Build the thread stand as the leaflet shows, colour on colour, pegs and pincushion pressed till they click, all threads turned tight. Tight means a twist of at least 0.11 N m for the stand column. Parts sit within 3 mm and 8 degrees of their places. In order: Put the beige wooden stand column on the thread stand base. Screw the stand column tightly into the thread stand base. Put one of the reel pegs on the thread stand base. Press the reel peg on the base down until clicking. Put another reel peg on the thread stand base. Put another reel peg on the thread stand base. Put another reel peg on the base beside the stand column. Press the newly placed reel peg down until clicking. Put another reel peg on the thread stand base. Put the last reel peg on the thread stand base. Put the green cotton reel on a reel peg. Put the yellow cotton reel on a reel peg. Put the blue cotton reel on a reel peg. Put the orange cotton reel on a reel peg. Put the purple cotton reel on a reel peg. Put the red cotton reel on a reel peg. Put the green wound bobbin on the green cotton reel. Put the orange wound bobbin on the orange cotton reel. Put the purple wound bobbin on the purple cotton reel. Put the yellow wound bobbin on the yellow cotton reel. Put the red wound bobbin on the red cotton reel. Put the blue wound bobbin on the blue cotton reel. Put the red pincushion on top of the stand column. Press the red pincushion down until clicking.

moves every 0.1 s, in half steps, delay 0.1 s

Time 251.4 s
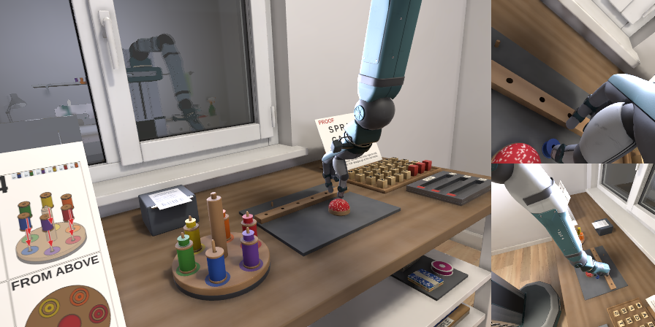C515 R552569425500600500470500595015t515526624i515568626m506544574e573433371

hold
R502506496
R505516490
R505524490
R502524494
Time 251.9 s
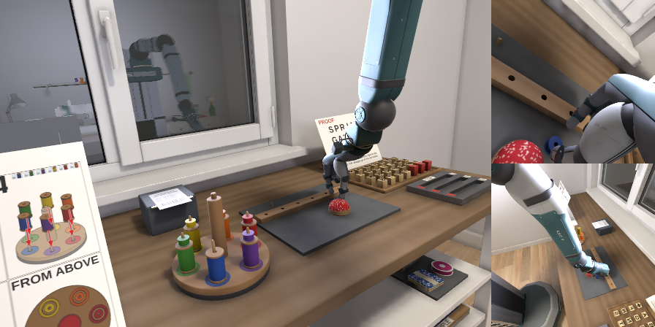C515 R552570424500600500470500595016t515525624i515568626m506544574e573434371

R500516500
R500508500
hold
hold
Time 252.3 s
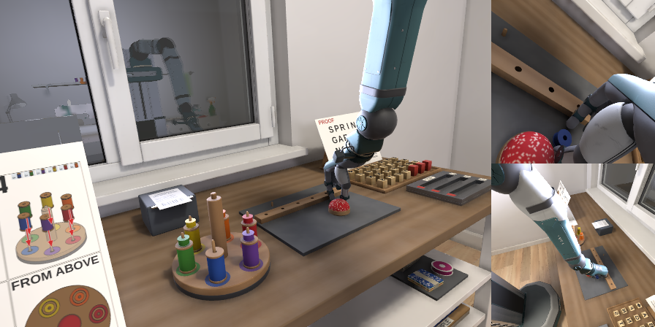C515 R552574423500600500470500595016t515525624i515568626m506544574e573437371

Rt500505500i500494500
hold
Rt500505500i500493500
Rt500504500i501493500
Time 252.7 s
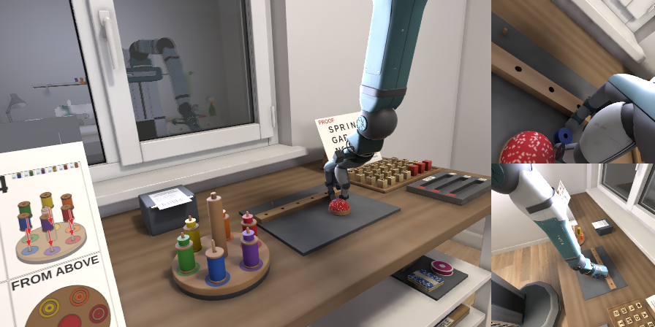C515 R552574423500600500470500595010t515529624i515564626m506544574e573437371

Rt500504500i501495500
Rt500503499i501495498
Rt500506498i501492497m500500497
Ri501493497
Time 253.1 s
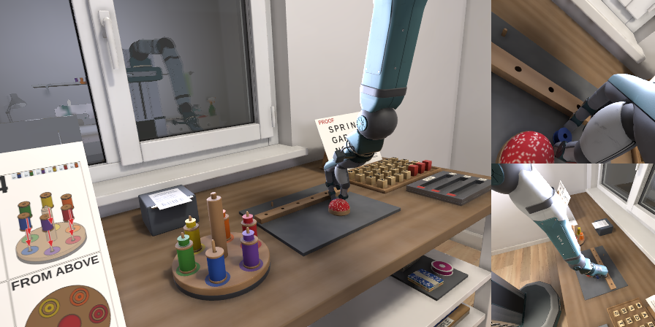C515 R552574423500600500470500595008t515530625i516561626m506544574e573437371

R500494500i501494499m500500497
R500474500i501496499m500500497
R498450496t501506499m500500497
R495426484500498500500i500495499
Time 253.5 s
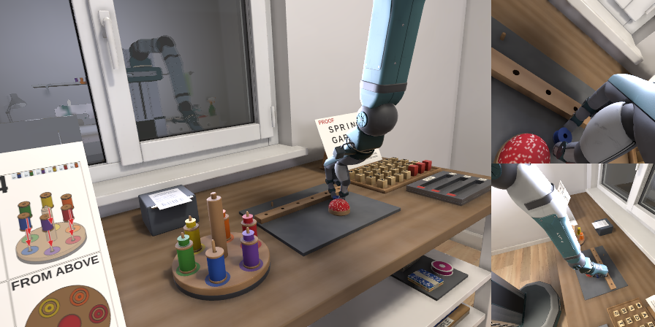C515 R552570423500600500470500595007t515530624i516561626m507544570e573435371

R484416467500494500500t501505499
R463424444500488500500
R447442425498484500500t501506499i501493498
R433460416498480500500m500500499
